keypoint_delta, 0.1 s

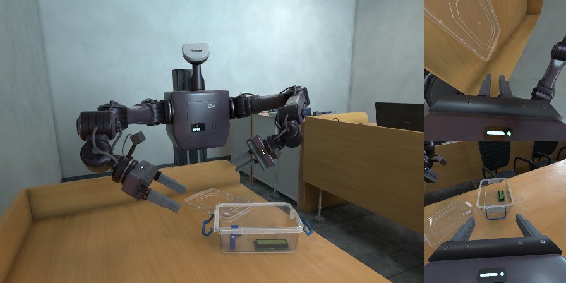R -89 259 609, 86 50 -1, -1 0 -100, 94. L 77 278 914, -84 51 16, -51 -86 8, 17. Camera 1123, -1 20 98, 100 3 0

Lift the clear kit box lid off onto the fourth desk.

done
